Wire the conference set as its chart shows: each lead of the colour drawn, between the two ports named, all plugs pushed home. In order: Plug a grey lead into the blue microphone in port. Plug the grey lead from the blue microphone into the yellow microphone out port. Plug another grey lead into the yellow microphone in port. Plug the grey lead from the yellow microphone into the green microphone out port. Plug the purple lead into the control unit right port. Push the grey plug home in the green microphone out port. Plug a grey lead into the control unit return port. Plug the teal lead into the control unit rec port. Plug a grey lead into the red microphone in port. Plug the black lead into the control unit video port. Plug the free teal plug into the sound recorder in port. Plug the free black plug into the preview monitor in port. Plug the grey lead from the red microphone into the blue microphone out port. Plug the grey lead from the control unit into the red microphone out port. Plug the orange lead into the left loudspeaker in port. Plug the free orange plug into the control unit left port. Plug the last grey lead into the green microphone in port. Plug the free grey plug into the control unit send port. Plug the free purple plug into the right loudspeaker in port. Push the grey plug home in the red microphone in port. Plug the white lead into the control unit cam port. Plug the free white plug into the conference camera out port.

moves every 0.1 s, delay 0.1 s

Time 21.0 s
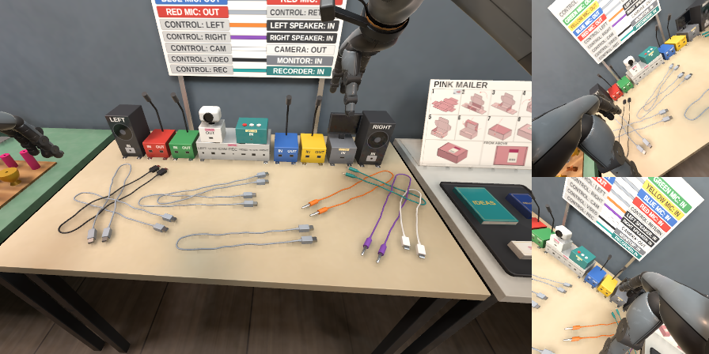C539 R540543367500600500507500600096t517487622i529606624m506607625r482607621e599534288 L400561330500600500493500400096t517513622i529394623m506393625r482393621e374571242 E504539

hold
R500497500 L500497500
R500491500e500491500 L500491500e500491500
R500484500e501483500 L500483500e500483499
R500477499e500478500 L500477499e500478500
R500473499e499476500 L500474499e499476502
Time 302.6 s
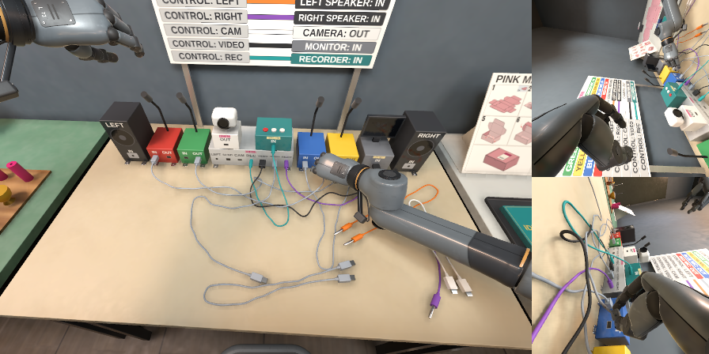C550 R544634369503569573408473530000t510536623i524557625m506545563r486543557e615585259 L435549364505568573405527481019t517478623i526429625m506456575r487460567e376525246 E500550

R500508505
R500504502
R500502501
R500501500500501500500
R500500500
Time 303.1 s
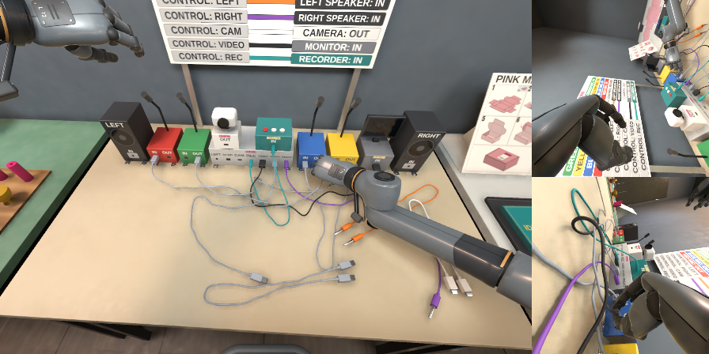C550 R544639372503568573408473529000t510536623i524557625m506545563r486543557e612589260 L435549364505568573405527481019t517478623i526429625m506456575r487460567e376525246 E500550

hold
Rt513527489
hold
hold
hold
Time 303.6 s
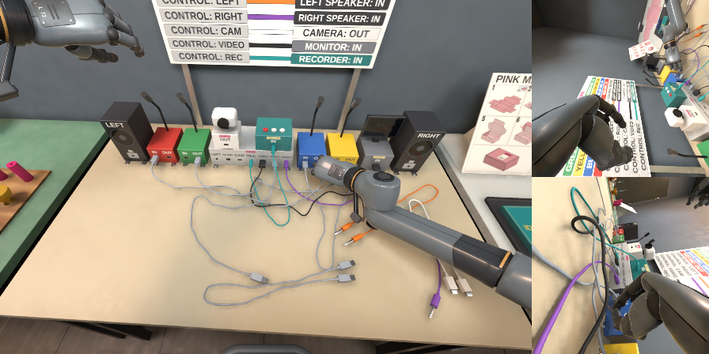C550 R544639372504568573409473530000t511535623i524557625m506545563r486543557e612589260 L435549364505568573405527481019t517478623i526429625m506456575r487460567e376525246 E500550

hold
R501500501500504506500
R501501501500508513500
R502503500500510515500
R503502500501510513500
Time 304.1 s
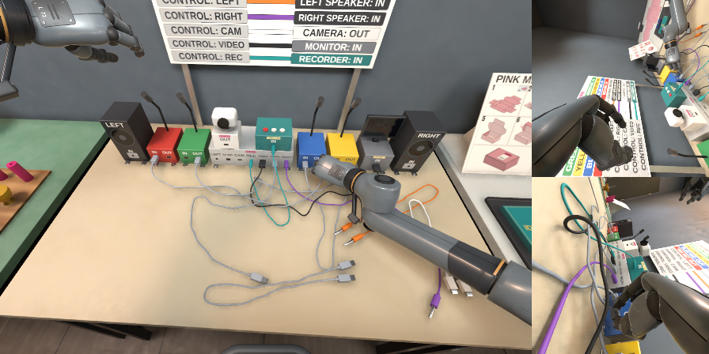C550 R543639372501569573413464535000t512535623i524558625m506545563r486543557e609595256 L435549364505568573405527481019t517478623i526429625m506456575r487460567e376525246 E500550

R503501500501507508500
Rt510528489
R500500501
R500501501500500501500
R500500500
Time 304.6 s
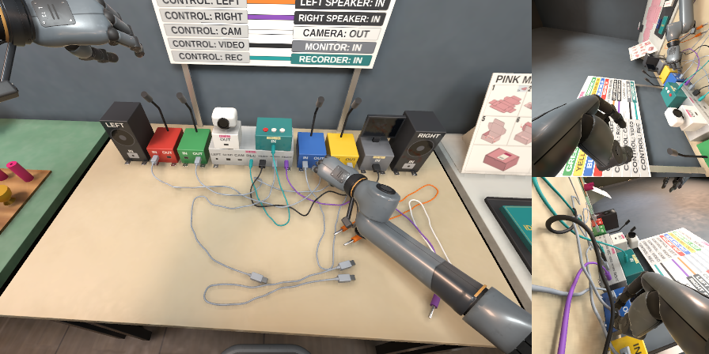C550 R544640372499568573423453543000t512535623i524558625m506545563r486543557e602604249 L435549364505568573405527481019t517478623i526429625m506456575r487460567e376525246 E500550

hold
hold
hold
R497499501501498495500
R495499501501496492500
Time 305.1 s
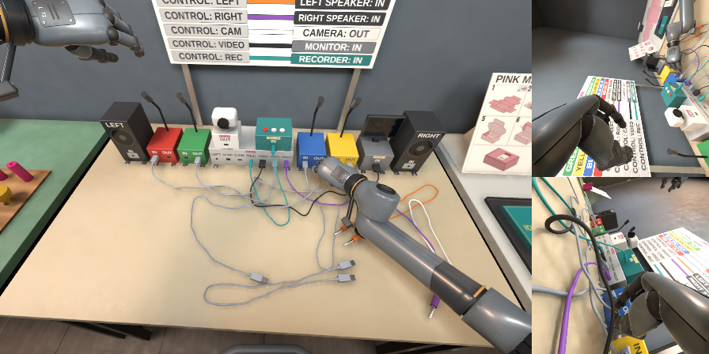C550 R544640372499568573423453543000t512535623i524558625m506545563r486543557e602604249 L435549364505568573405527481019t517478623i526429625m506456575r487460567e376525246 E500550

R497499503500497494500t509528488
R499500504
R500500505500499500500
R500500506
hold
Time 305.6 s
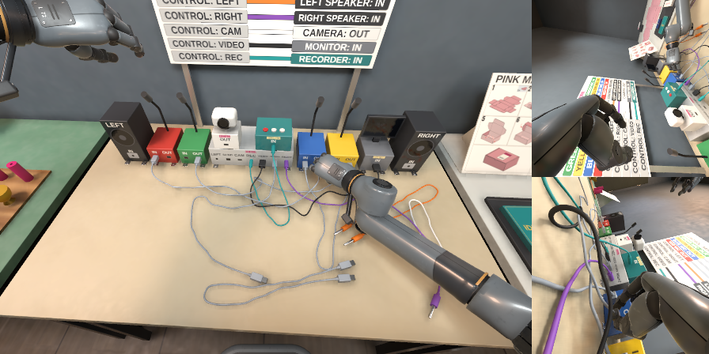C550 R543639374501568574418459539000t511535623i524557625m506545563r486543557e604601254 L435549364505568573405527481019t517478623i526429625m506456575r487460567e376525246 E500550

R501500505
hold
hold
hold
R500501505 L500501501
hold
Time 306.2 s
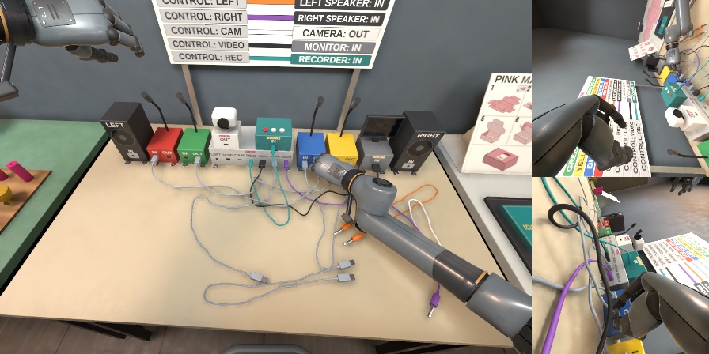C550 R543639375501568574418459539000t511535623i524557625m506545563r486543557e604601255 L435549364505568573405527481019t517478623i526429625m506456575r487460567e376525246 E500550

R501500504
hold
R501500500
R501500496
R500500494 L500500501
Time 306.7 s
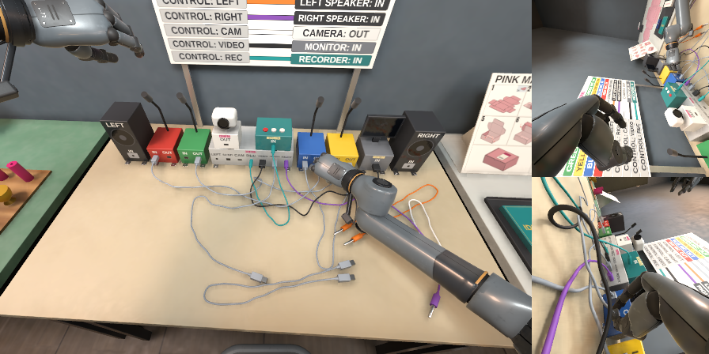C550 R543639374501568574418459539000t511535623i524557625m506545563r486543557e604601254 L435549364505568573405527481019t517478623i526429625m506456575r487460567e376525246 E500550

R499499494
hold
R500500498
hold
hold
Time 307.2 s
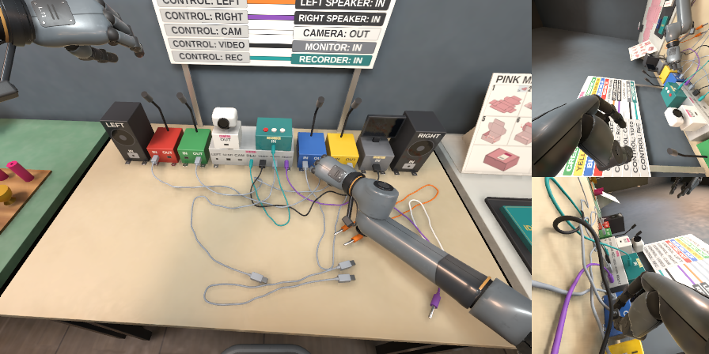C550 R542639372501568574418459539000t511535623i524557625m506545563r486543557e605601252 L435549364505568573405527481019t517478623i526429625m506456575r487460567e376525246 E500550

hold
R502501501500502504500
R504502503500504506500
R503502504500503504500
R501501505
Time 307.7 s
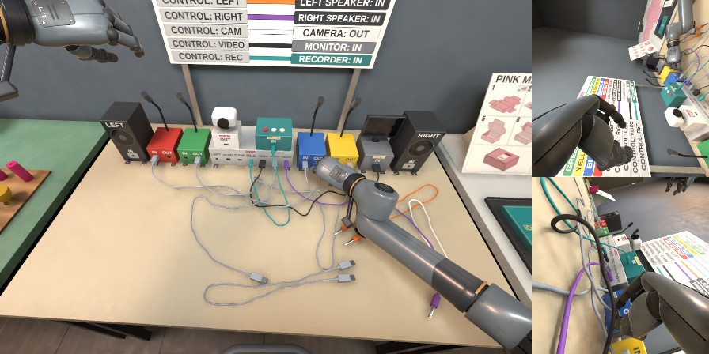C550 R543640373500568574421455541000t511535623i524557625m506545563r486543557e603604250 L435549364505568573405527481019t517478623i526429625m506456575r487460567e376525246 E500550

R500500506
R500500505
R501500505
hold
R501501505
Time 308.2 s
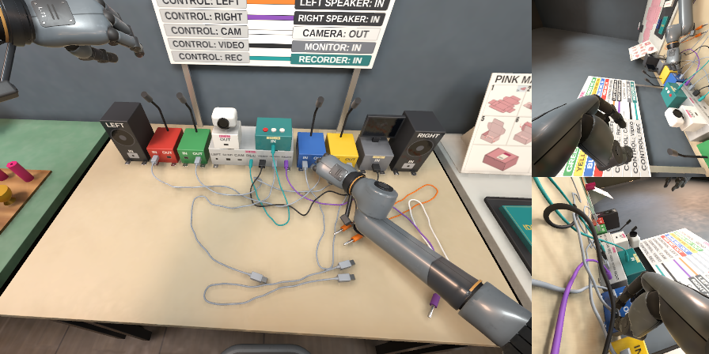C550 R543640375499568574422454542000t511535623i524557625m506545563r486543557e601604252 L435549364505568573405527481019t517478623i526429625m506456575r487460567e376525246 E500550

hold
hold
R501500500
R501499496
R500500493
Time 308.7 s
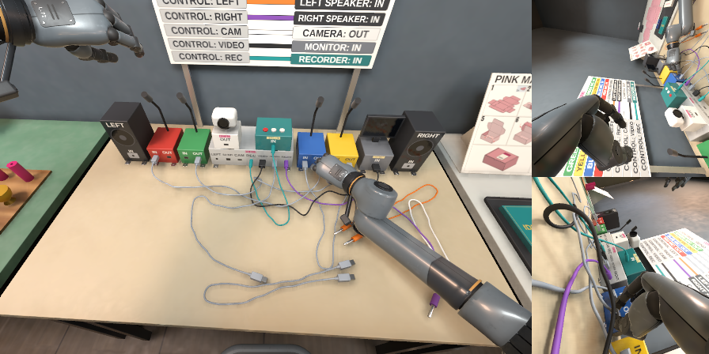C550 R543640374500568574422454542000t511535623i524557625m506545563r486543557e601604252 L435549364505568573405527481019t517478623i526429625m506456575r487460567e376525246 E500550

R499500492
hold
R500499498
R500495499
R500491499
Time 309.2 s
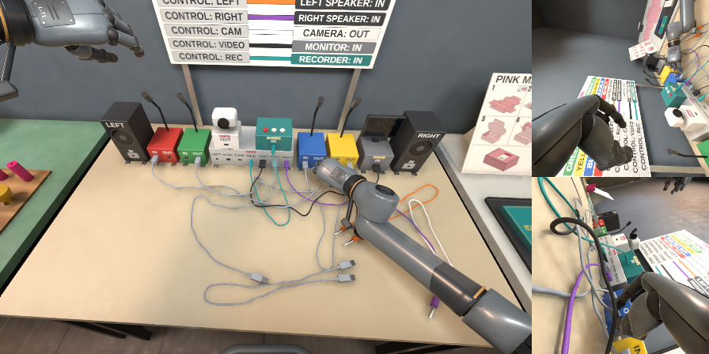C550 R543640372500568574422454542000t511535623i524557625m506545563r486543557e602604249 L435549364505568573405527481019t517478623i526429625m506456575r487460567e376525246 E500550

R500492499
hold
hold
R500499500
hold
hold
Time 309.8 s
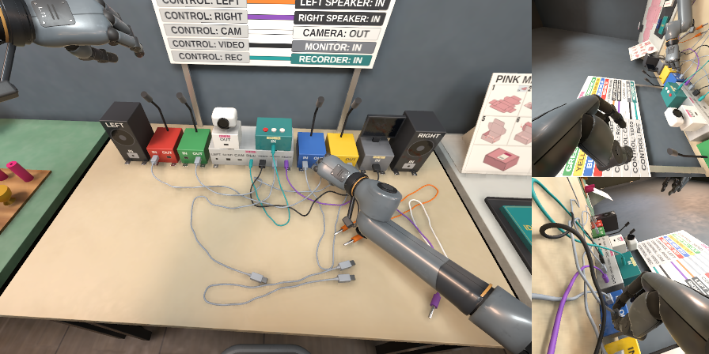C550 R543637371500568574422454542000t511535623i524557625m506545563r486543557e604603249 L435549364505568573405527481019t517478623i526429625m506456575r487460567e376525246 E500550

hold
R500503501
R499506503
R499506503
R499505503
R500503504
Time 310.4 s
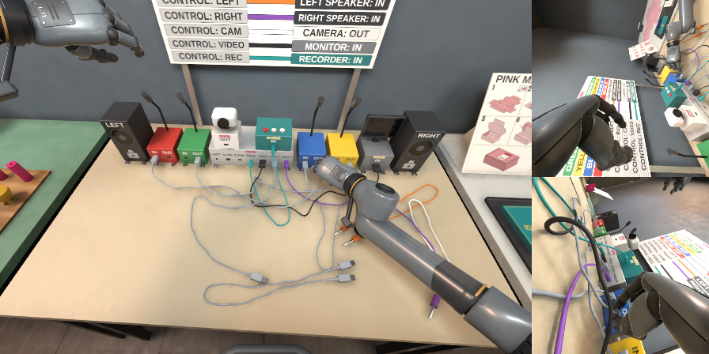C550 R543639372500568574422454542000t511535623i524557625m506545563r486543557e603604250 L435549364505568573405527481019t517478623i526429625m506456575r487460567e376525246 E500550

R500501506
R500501507
R500501506
R501500504
R501500503
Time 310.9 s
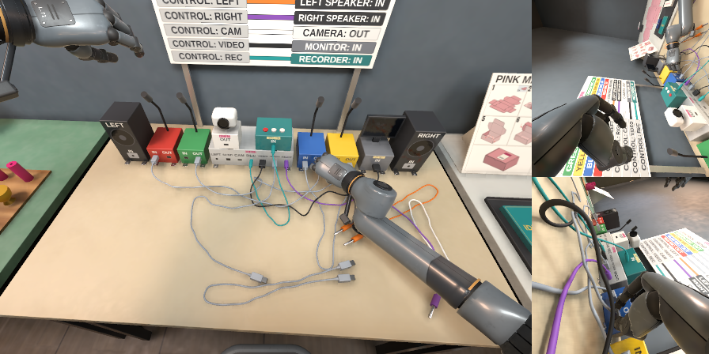C550 R543640375500568574422454542000t511535623i524557625m506545563r486543557e601604252 L435549364505568573405527481019t517478623i526429625m506456575r487460567e376525246 E500550

hold
hold
hold
R500500502500500499500t510532486i498471484
R500500502500500498500i498470483
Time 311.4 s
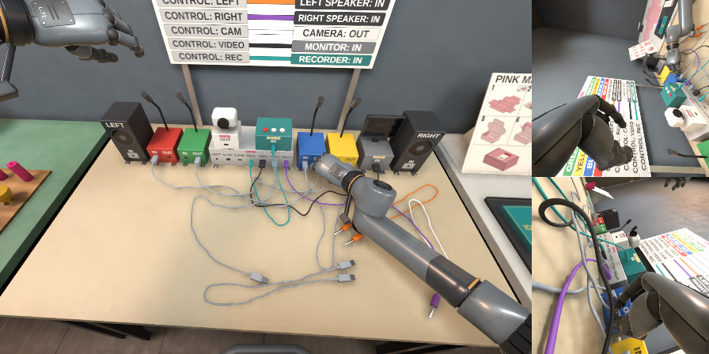C550 R543640375500568574422454542000t511535623i524557625m506545563r486543557e601604253 L435549364505568573405527481019t517478623i526429625m506456575r487460567e376525246 E500550

R501501504
R501501506
R500502507
R500502508
R501502509
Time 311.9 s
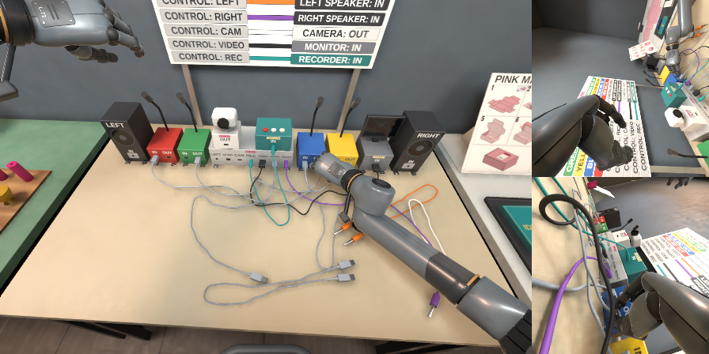C550 R543640377501568574421455542000t509535623i524556624m506545563r486543557e601604254 L435549364505568573405527481019t517478623i526429625m506456575r487460567e376525246 E500550

R501503510
R500503512
R500503513 L499502503
R501504511
R502503510
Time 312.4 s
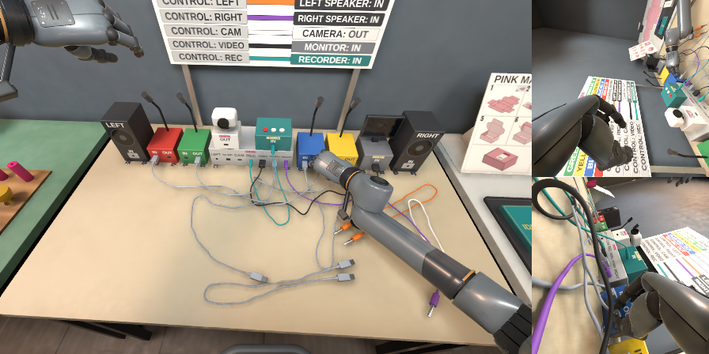C550 R543640379500568574421455542000t509535623i524555624m506545563r486543557e600604257 L435549364505568573405527481019t517478623i526429625m506456575r487460567e376525247 E500550

hold
R502503509
R502501505
R501499500
R502499498 L501501503
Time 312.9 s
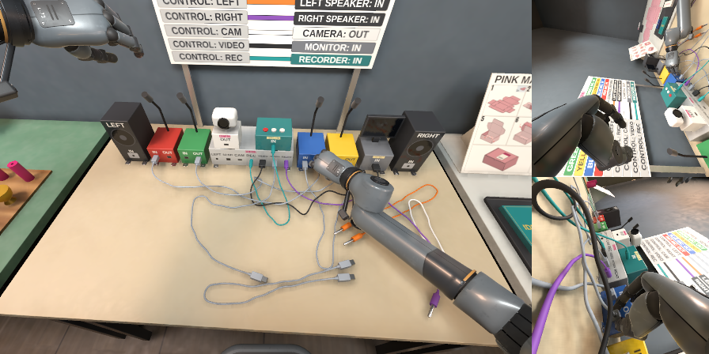C550 R543640378501568574421455542000t509535623i524555624m506545563r486543557e601604256 L435549364505568573405527481019t517478623i526429625m506456575r487460567e376525246 E500550

R501499497
hold
hold
R501499498500500500500 L501499500
hold
hold
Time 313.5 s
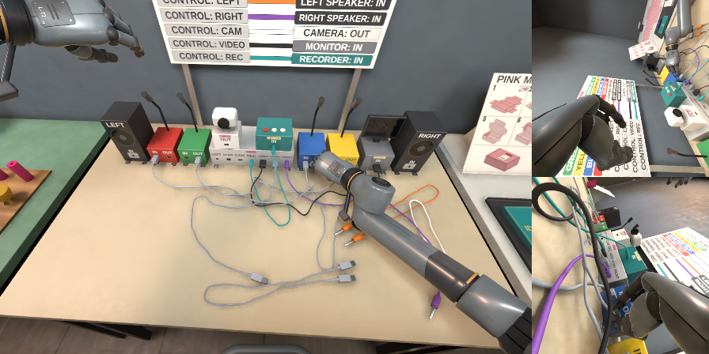C550 R543640377501568574421455542000t508535623i524555624m506545563r486543557e601603254 L435549364505568573405527481019t517478623i526429625m506456575r487460567e376525246 E500550

Rt509524491i498478489 L506510491500507500500t500497500i500504500
R501498497t503508498i499492497 L512521482500514501500t500496500i500504499m500500499
R500492493t500499500i500501500 L515526478500517501500t501488498i499512497m500500497r500500498
R499483487t500498500 L516526478499518501500t500499500i500502500m500499500r500500499
R498474480t500498500i500501499 L517527478499519501500t500493498i499507498m500500499r500500499
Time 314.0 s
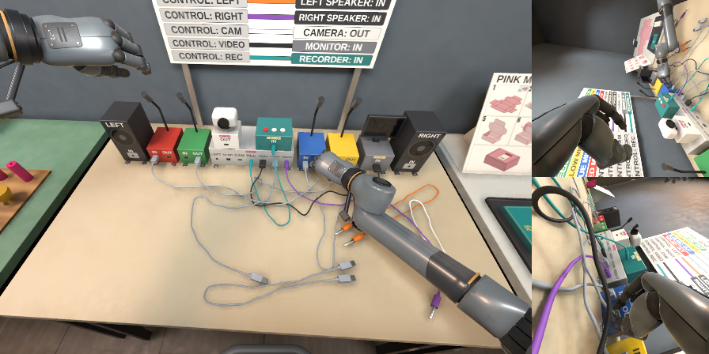C550 R543639376501568573421455542000t508535623i524558625m506545563r486543557e602603253 L440556358517568571404526498011t517473623i525435624m506456574r487460566e376525244 E500550

R499470477t502495500i500504500m500499502r500499502 L517528478499519501500t499504501i500495501m500500502r500500501
R500465477t505493501i501508501m500499507r500499505 L517528479499518501500
R502459479500499500500t507495501m500499509r500499505 L517528480499518501500m500500501
R504455485500498499500m500499507r500499505 L516527480499518501500
R506453491t504499500m500500505r500499505 L516527480499518501500e501504515
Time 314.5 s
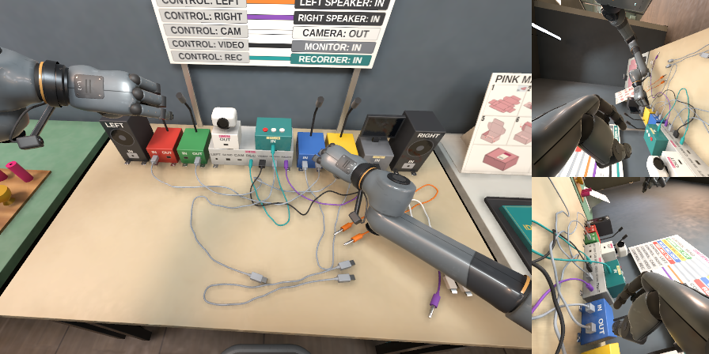C550 R543621365501568574421455542009t513528623i525564625m506544569r487542561e615590249 L450571345540570560408526531012t517473623i525434624m506456575r487460566e376528248 E500550

R507452494500499499500r500499504 L517527480499518501500e502504518
R507452495500499499500m500501502 L519526480499519501500
R508452495500499499500 L519527479498519501500
R509451494500499498500r500500501 L519527478499519501500
R509451494499499498500 L519526478500518501500
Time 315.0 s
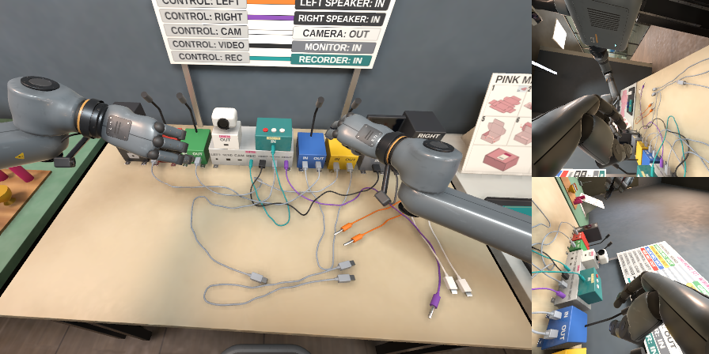C550 R548595361501568574419457541011t516527623i525565625m506544574r487541566e625564250 L460586333557571541425526561013t516474624i525433624m506456575r487460566e376531258 E500550

R508452494499498498500 L520525478499518501500
R509453495500498498500 L520525478499519501500
R511454495500498498500 L520525478500519502500
R513454495499498497500 L521525477500518502500
R515455495499497496500 L521525477500518501500e512510526
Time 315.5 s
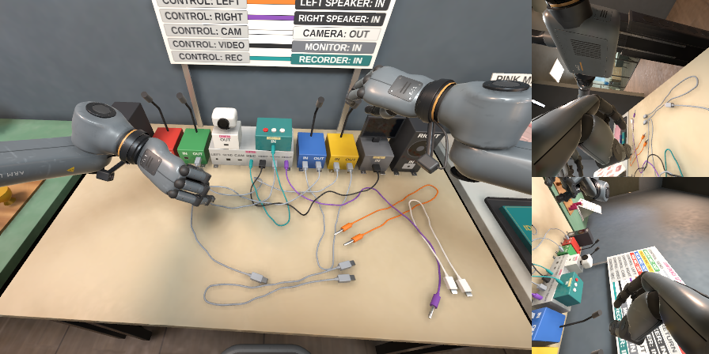C550 R553568358502568573417460539011t516527623i525565625m506544574r487541567e626534243 L470600320567572518450525583013t516474624i525433624m506456575r487460566e380538270 E500550

R520463495500496495500 L520524477500518501500
R526472496500495493500 L521524477500518502500
R529485498499495492500e489481485 L523526476500518502500
R527497499499495493500e494491492 L523528476500518501500
R518501500500496495500e497496496 L521532477500517501500
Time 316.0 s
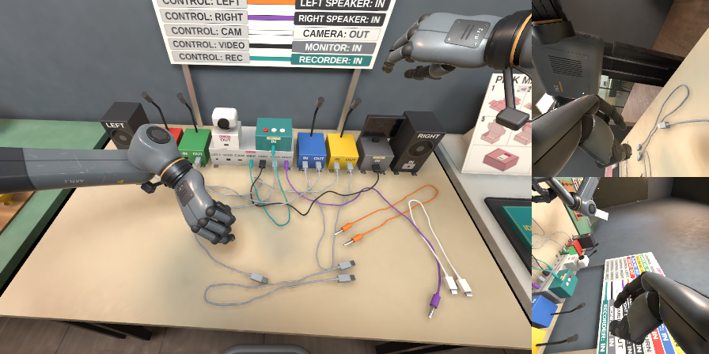C550 R565549356503568573411469533011t516527623i525565625m506544574r487541567e617512233 L482614306568573495481525595013t516474624i525433624m506456575r487460566e388545285 E500550

Re499498499 L518536481500513501500
L514535485500509501500
L509531489500505501500
L506524493501503500500
R500500499 L504517495501502500500
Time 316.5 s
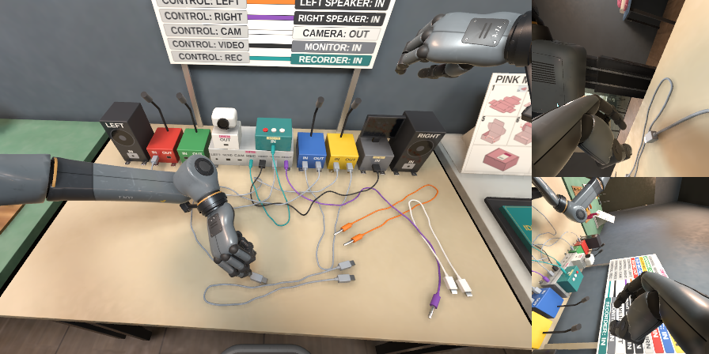C550 R570549355504568573408473529011t516527623i525565625m506544574r487541567e616511232 L490632296565573479503525597013t516474624i525433624m506456575r487460566e399556295 E500550

L502509497
L501504498
hold
hold
hold
L501507499499501498500
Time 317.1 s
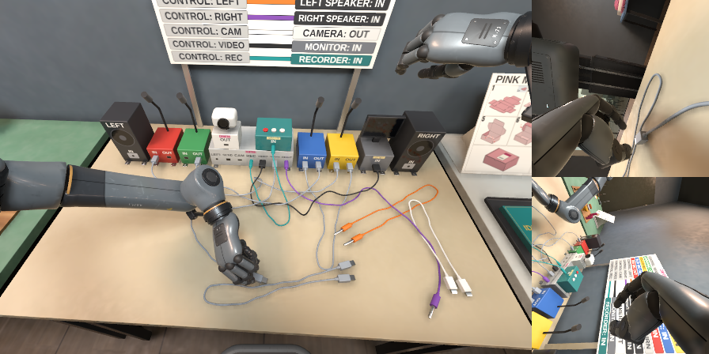C550 R570549355504568573408473530011t516527623i525565625m506544574r487541567e616511232 L492637294564574479504524597013t516474624i525433624m506456575r487460566e401559296 E500550

L501513497498502495500
L500515497498502495500
L500514498499501497500
L500512499500501498500
L500509499
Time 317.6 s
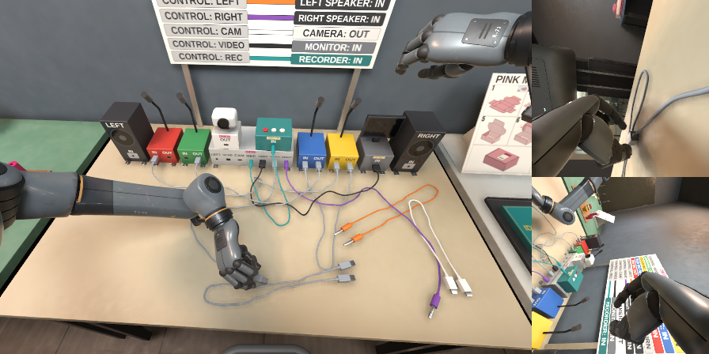C550 R570550355504568573408473530011t516527623i525565625m506544574r487541567e616511232 L492643293568569475508527596013t516474624i525433624m506456575r487460566e402565296 E500550

L500507500500500500500
L500505500
Lt502501501
Lt503502501
Lt503496501i500503501
hold
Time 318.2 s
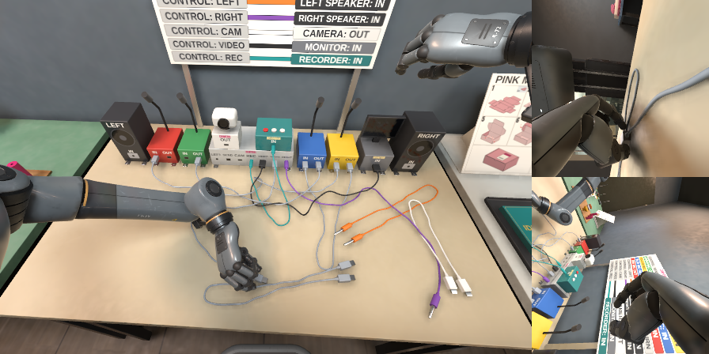C550 R570550355504568573408473530011t516527623i525565625m506544574r487541567e617511232 L492645293569568475509526596011t514472623i525433624m506456575r487460566e403567296 E500550

Lt503495500i500504500
Lt503494500i500507500
Lt502494500i499507500
Lt502495500i500502499
hold
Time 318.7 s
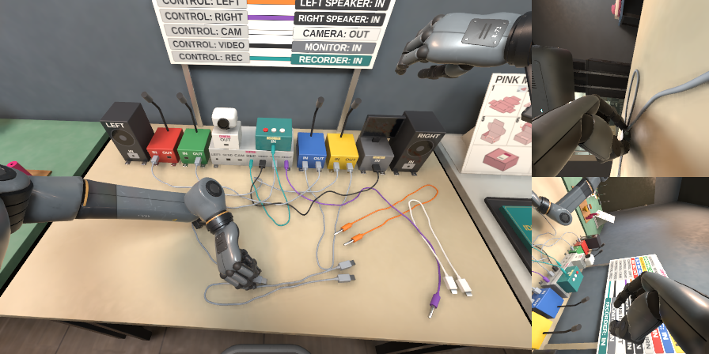C550 R570549355504568573408473530011t516527623i525565625m506544574r487541567e617511232 L492645293569568474509527596004t516466624i525436626m506456575r487460566e403567296 E500550

Lt502490497i499515496m500500499r500500499
Lt503481492i498526491m500500497r500500497
L500503500t504474488i497533486
Lm500500497r500500497
Lm500500497r500500497
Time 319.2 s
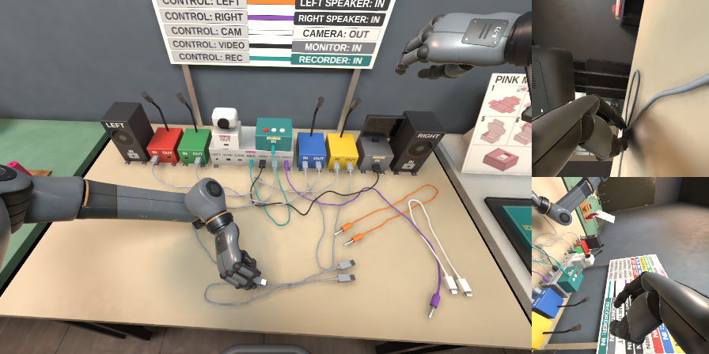C550 R570549355504568573408473530011t516527623i525565625m506544574r487541567e617511232 L492645293569568474509527596000t514461622i525438626m506456573r487460564e403567296 E500550

Lt507478490m500500497
Lm500500497r500500497
hold
L501497502m500500497r500500497
L501487501501499500500
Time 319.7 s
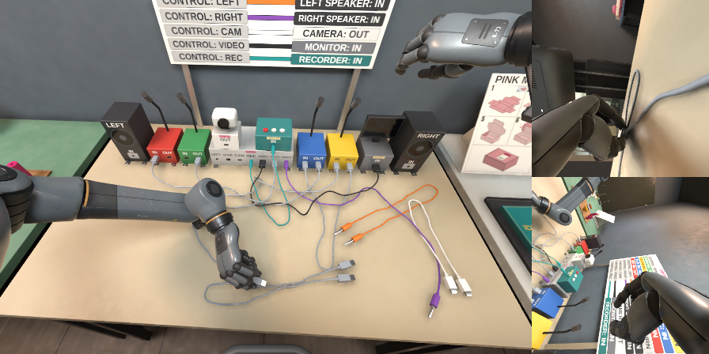C550 R570549355504568573408473530011t516527623i525565625m506544574r487541567e616511232 L492645292569568474509527596000t511460621i525438626m506456568r487460560e403567296 E500550

L500473500500498500500m500500497r500499498e490480498
L499461500500497500500t508483494i498522490m500500497
R500499499 L497454504500495500500t508487496i498518493r500499499
L492452510500492500500t508484495i498521491m500499498r500499499
L486456520500488499500t509480493i498523490r500499499
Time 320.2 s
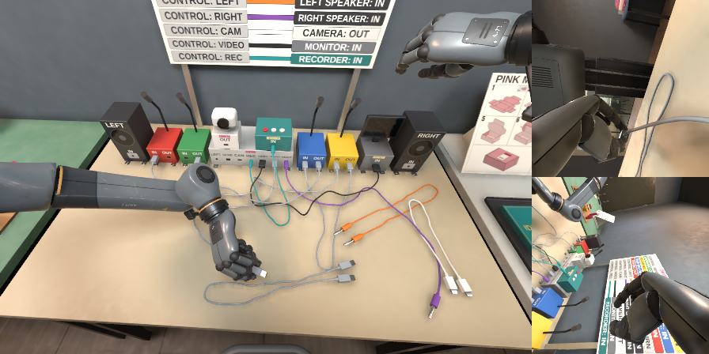C550 R570549355504568573408473530011t516527623i525565625m506544574r487541567e616511232 L492629294569569478504527596000t510462622i525440625m506456564r487459557e397557294 E500550

L481465530499485499500t508477491i498525488r500499499
L477474537499483499500t509474489i498527487
L475481540500481499500
L475485540500481499500
L475486540500481499500t509477491i498523489e490489485
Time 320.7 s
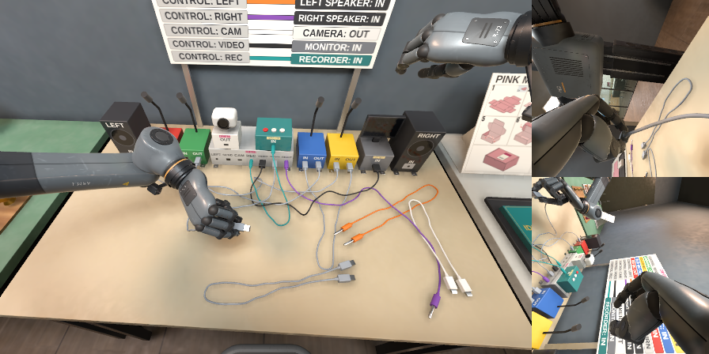C550 R570549355504568573408473529011t516527623i525565625m506544574r487541567e616511232 L482612311573568499476526593000t510463622i525442625m506455563r486457556e387547283 E500550

L476487540500481500500t509480493i498521491
L476488539500481500500t509482494i498519492
L475490537500481500500t509486496i499515494
L474492535500480500500t508487496i499514494
L474495532500480499500t507488496i499513495
